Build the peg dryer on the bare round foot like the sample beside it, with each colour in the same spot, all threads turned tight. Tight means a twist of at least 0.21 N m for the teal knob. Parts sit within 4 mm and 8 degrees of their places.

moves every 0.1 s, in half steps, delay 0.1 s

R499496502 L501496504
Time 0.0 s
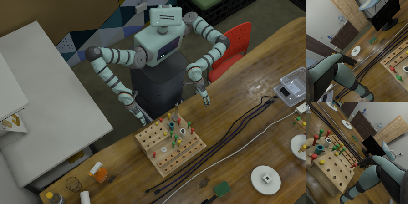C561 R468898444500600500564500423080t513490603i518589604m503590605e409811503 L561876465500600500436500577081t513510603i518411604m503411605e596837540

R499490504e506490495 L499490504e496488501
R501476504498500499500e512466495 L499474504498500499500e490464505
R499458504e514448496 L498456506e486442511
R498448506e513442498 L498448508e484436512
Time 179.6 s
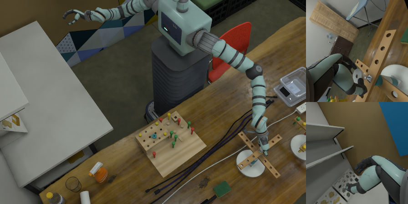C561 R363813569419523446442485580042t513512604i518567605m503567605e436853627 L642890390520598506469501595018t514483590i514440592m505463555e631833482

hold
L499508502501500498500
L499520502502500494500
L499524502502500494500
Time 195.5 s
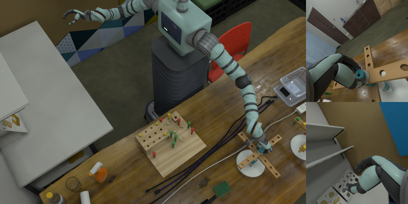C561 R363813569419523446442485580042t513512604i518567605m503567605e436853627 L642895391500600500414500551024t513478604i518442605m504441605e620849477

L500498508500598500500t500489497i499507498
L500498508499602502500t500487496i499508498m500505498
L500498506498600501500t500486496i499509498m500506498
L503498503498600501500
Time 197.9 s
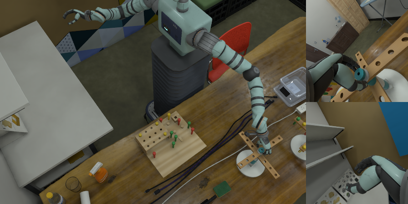C561 R363813569419522446442485580042t513512604i518567605m503567605e436853627 L642895391499600500427500569038t513486604i517436605m503435605e627841482

L502498499501392498500
L502498501502392499500
L499496502502396501500
L499496504502402501500
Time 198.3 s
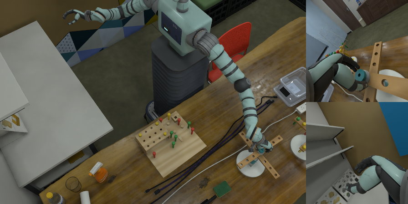C561 R363813569419523446442485580042t513512604i518567605m503567605e436853627 L643895391500600499400500506039t513486604i517435605m503435605e616846470

L499498504502412499500
L496498505502446499500
L496496507502482501500
hold
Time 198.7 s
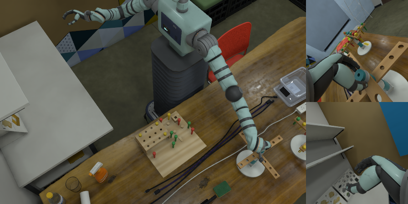C561 R363813569419523446442485580042t513512604i518567605m503567605e436853627 L643896390501600500410500456039t513486604i517435605m503435605e601840452

hold
hold
hold
Lt500495500i500505500m500505500
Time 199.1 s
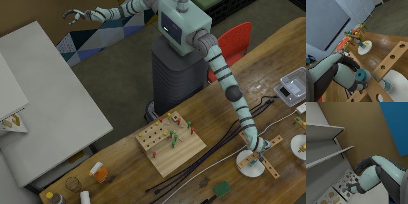C561 R363813569419522446442485580042t513512604i518567605m503567605e436853627 L643896391500600500410500456039t513486604i517435605m503435605e600839452

L500496500
Li500505500m500505500
Lt500496500i500505500m500505500
Lt500497500
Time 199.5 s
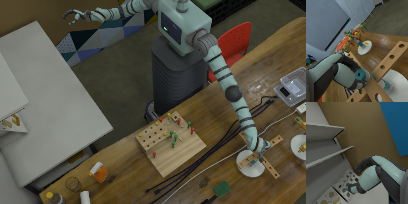C561 R363813569419523446442485580042t513512604i518567605m503567605e436853627 L643896391500600500410500456029t513482604i517440605m503440605e600839451

Lt500496500i501500500
Lt500496499i500503499m500500499
Lt500491498i500506498m500502499
Lt501487497i499509498m500503499
Lt501488497
L499496502500520500500t501488497i500510498m500504499
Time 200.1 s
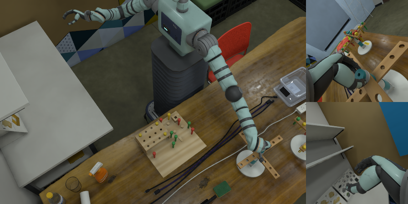C561 R363813569419523446442485580042t513512604i518567605m503567605e436853627 L643896391500600500410500456025t513480604i517442605m503442605e600839451

L499496502500556500500t501488497m500505499
L501496504500582500500
L500496506499596502500e587516596
L498496506499606502500
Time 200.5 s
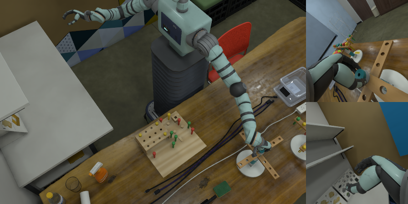C561 R363813569419523446442485580042t513512604i518567605m503567605e436853627 L643896391501600500400501500024t514480604i518442605m503443605e609846463

L498496506499610502500
L499496504499608502500
L499496504499608502500
L499498504499608502500
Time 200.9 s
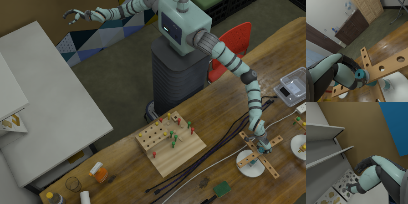C561 R363813569419522446442485580042t513512604i518567605m503567605e436854627 L643896391500600501431500573024t514479604i518443605m503443605e626842480

L499498504499606502500
L503496503499604502500t498489498i499508498m501503499
L506496500499604502500
L502496499498600501500
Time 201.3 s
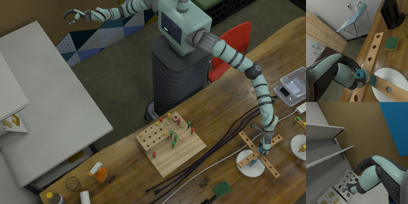C561 R363813570419522446442485580042t513512604i518567605m503567605e436854627 L643896392501600502504498600024t514479604i518443605m503443605e631836485

L496496499498564501500t498489497i499507498
L496496499t499491498
L499496502500504500500t499494498i500505499m500502499
Lt499495499i500504499
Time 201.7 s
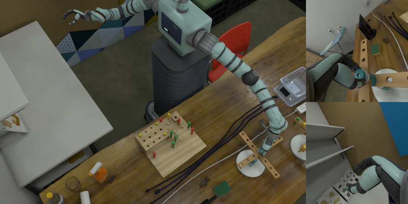C561 R363813569419523446442485580042t513512604i518567605m503567605e436854627 L643896391500600500541500591024t513479604i518443605m504442605e626838477

hold
Lt499493499
Lt499492498i499506498
L499496502500498500500t499496499i500503499m500501499
L499496502500496500500t500501500i501500500m500500501
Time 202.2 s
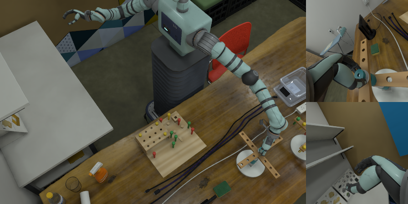C561 R363813569419523446442485580042t513512604i518567605m503567605e436854627 L643896392500600500541500591025t513480604i518443605m503442605e626838477

L499496502500494500500i500499500m500499500
L499496502498490499500t500502500i500498500m500498500
L499496502501468498500t500502500i500497500m500497500
L499496502502432499500t500503500i500497500m500497500
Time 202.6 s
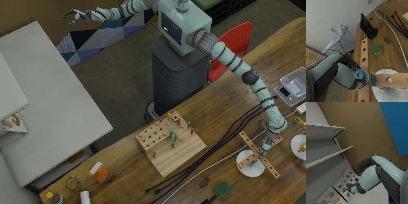C561 R363813569419523446442485580042t513512604i518567605m503567605e436854627 L643896391500600500536500593028t513481604i518441605m503441605e627838478

L498496501500410500500t500504500i500494500m500495500e526486541
L495496503498402501500t500504500e507506525
L496496501498400501500
L499494498498396499500
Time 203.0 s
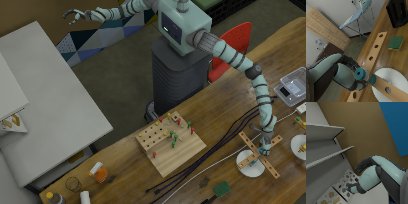C561 R363813569419522446442485580042t513512604i518567605m503567605e436854627 L643896392500600501477498597036t513485604i518436605m503436605e631837485

L501496496499394498500
L501496496501394498500
L501496498501394498500
L500496500502394499500
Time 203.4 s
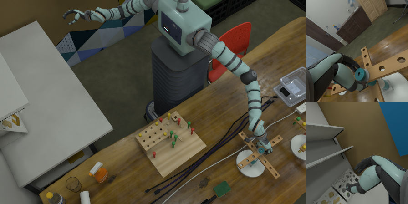C561 R363813569419523446442485580042t513512604i518567605m503567605e436853627 L643896391499600500415499553039t513486604i518434605m503435605e624843478

L500496500502396499500
L499496502502404499500
L499496502502414499500
L497496503502444501500
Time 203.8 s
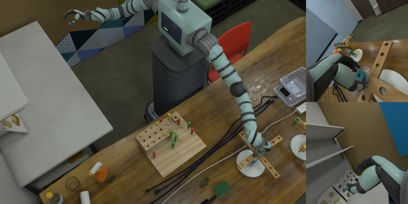C561 R363813569419523446442485580042t513512604i518567605m503567605e436853627 L643896390500600499402500479039t513486604i518434605m503435605e607844460

L496496507
hold
hold
hold
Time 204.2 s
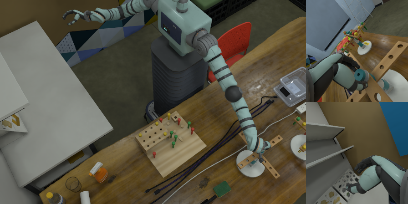C561 R363813569419523446442485580042t513512604i518567605m503567605e436853627 L643895390500600500410500456039t513486604i518434605m503435605e600839451

hold
L499496502t500494500i500505500m500505500
hold
Lm500505500
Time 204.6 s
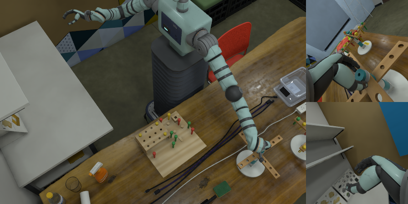C561 R363813569419523446442485580042t513512604i518567605m503567605e436853627 L643896391500600500410500456038t513486604i518435605m503436605e600839451

Lt500496500i500505500m500505500
Lt500501500i499500500m501500500
Lt500496499i500503499m500501499
Lt501490498i499505499m500502499
Lt501487497i500508498m500504499
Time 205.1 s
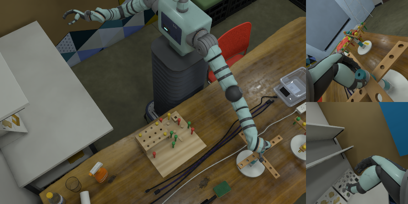C561 R363813569419523446442485580042t513512604i518567605m503567605e436853627 L643896391500600500410500456027t513480604i518440605m504441605e600839451

L499496502500516500500
L501496502500550500500t501488497i500509498m500505499
L501496504500576500500
L500496506499592502500e585520594
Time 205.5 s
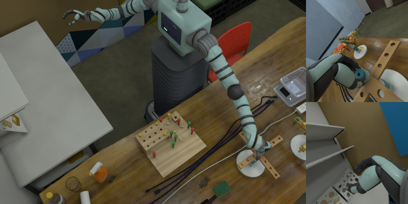C561 R363813569419523446442485580042t513512604i518567605m503567605e436853627 L643896390500600501402500480024t514478604i518442605m503442605e605843457

L500496506499604502500
L498496506499608502500
L499496504499608502500
L499496504499610502500t498488497i499507499
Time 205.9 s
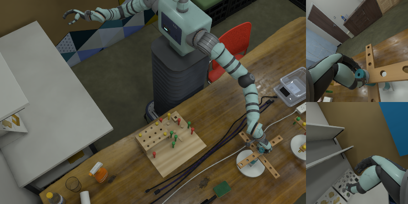C561 R363813569419522446442485580042t513512604i518567605m503567605e436854627 L643896391500600501415499553024t515479604i518442605m503442605e622844476

L499496504499610502500
L499496502499604502500
L502496501498600501500
L504496501498602501500
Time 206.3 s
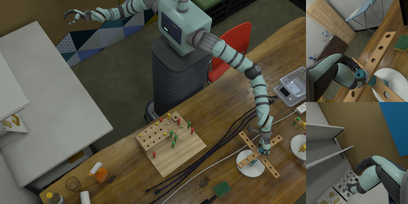C561 R363813569419522446442485580042t513512604i518567605m503567605e436854627 L642896392500600502479498598024t514478604i518442605m503442605e631837485

L504496499499604502500
L500496500498576501500
L496496499498532501500
Lt498490498
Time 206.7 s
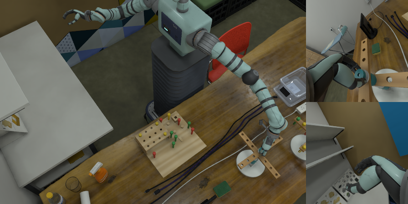C561 R363813569419523446442485580042t513512604i518567605m503567605e436854627 L643896391500600500540500592024t514478604i518442605m503442605e626838477

Lt497494499i500505499m501503499
hold
Li500504499
L499496502t499495499i500502499m500502499
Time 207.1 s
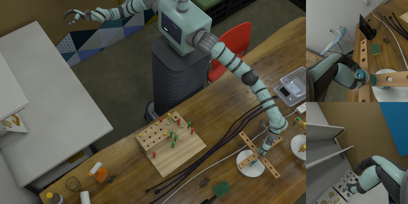C561 R363813569419523446442485580042t513512604i518567605m503567605e436854627 L643896391500600500540500591025t512479604i518442605m503442605e626838476

L499496502500498500500t500499500i500501500m500501500
L499496502500494500500t501500500i500499500m500499500
L499496502500492500500t500501500i500498500m500499500
L499496502500478500500t500502500i500498500m500498500
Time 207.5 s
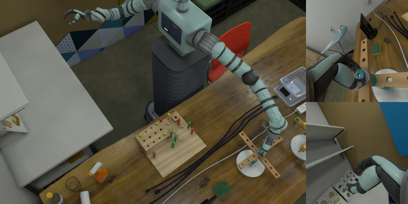C561 R363813569419523446442485580042t513512604i518567605m503567605e436854627 L643896391500600501538500593027t513480605i518441605m503441605e626838477

L501496502501442498500t500503500i500497500m500497500
L499496504501414498500t500506500i500494500m500494500e532478547
L495496503498404501500i500495500m500496500e515496534
L496496501498402501500
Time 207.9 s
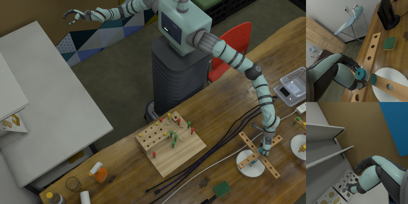C561 R363813569419522446442485580042t513512604i518567605m503567605e436854626 L643896392500600502491498600035t512484605i518436605m503436605e631836484

L498498499498398499500
L499496496499394498500
L501496496501394498500i500501500
L501496498501394498500
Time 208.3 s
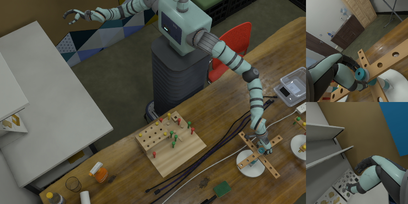C561 R363813569419522446442485580042t513512604i518567605m503567605e436854627 L643896391499600500424499566039t512486605i518434605m503435605e628840482

L500496500501392498500
L500496500502396501500
L499496502502404501500
L499496502502412499500
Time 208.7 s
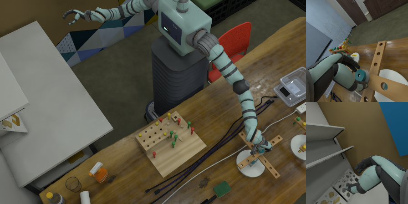C561 R363813569419523446442485580042t513512604i518567605m503567605e436853627 L643896390499600499400499493039t512487605i518435605m503435605e614845466

L499496504502434499500
L498496506502468501500
L498496506
hold
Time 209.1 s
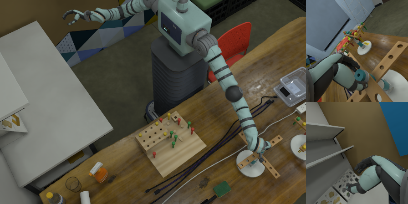C561 R363813569419523446442485580042t513512604i518567605m503567605e436853627 L643896390500600500410500456039t512487605i518435605m503435605e600838451

hold
hold
hold
L499496504
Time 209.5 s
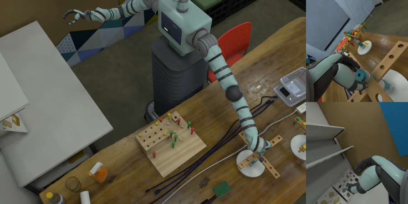C561 R363813569419523446442485580042t513512604i518567605m503567605e436853627 L643896391500600500410500456039t512487605i518435605m503435605e600838451

hold
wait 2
Lt500495500i500505500m500505500
hold
Lt500495500i500505500m500505500
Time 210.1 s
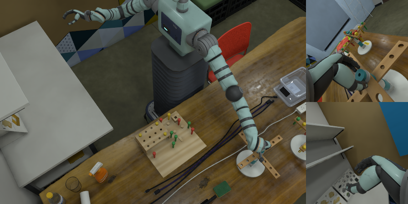C561 R363813569419523446442485580042t513512604i518567605m503567605e436853627 L643896391500600500410500456038t512486605i518436605m503436605e601839451

Lt500495500i500505500m500505500
Lt500498500i500501500m500501500
L501496502t500496499i499503499m500501499
Lt501491498i499506499m500502499
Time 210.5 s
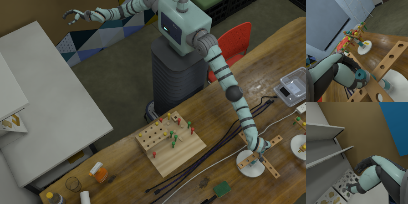C561 R363813569419523446442485580042t513512604i518567605m503567605e436853627 L643896391500600500410500456028t513481605i518441605m503441605e601839451

Lt501486497i499508498m500504499
L500496500500518500500t501487497i500508498
L500496500500554500500t501487497i500509498m500505499
L498496506500580500500i500510498
L500496508500594500500t500489497i500508498
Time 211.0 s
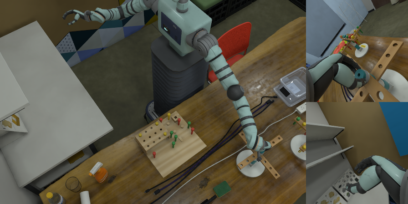C561 R363813569419523446442485580042t513512604i518567605m503567605e436853627 L643896390500600500404500474024t513479604i518442605m503442605e605843457

L500496506499602502500t500488497i500508498
L500496506499608502500e581474586
L498496506499610502500t499488497i499507498
L498496506499610502500t499489497
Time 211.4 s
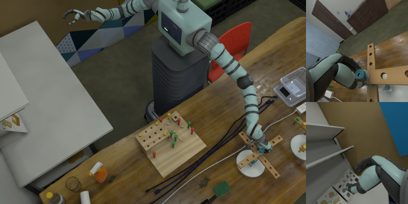C561 R363813569419522446442485580042t513512604i518567605m503567605e436854627 L643896391500600501411500546024t514479604i518443605m503443605e623844476

L501496504499608502500
L501496504499604502500
L501496502499600502500
L504496499499600502500
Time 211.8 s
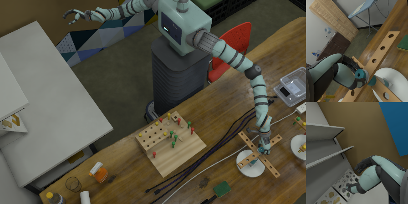C561 R363813569419522446442485580042t513512604i518567605m503567605e436854627 L642896392500600502473498596024t514479604i518443605m503443605e632836485

L504496499498602501500t498488497i500508498
L500496500496572501500
L496496499498530501500
L498494501t498489498i500507499m501504499
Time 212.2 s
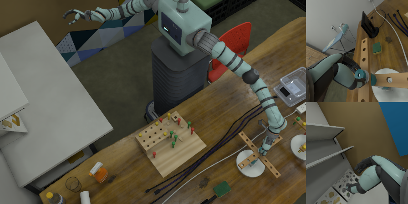C561 R363813569419523446442485580042t513512604i518567605m503567605e436854627 L643896392500600500538500592024t513479604i518443605m503443605e627838478

Lt498492498i500505499m501503499
hold
Lt499493499i499504499
Lt499494499
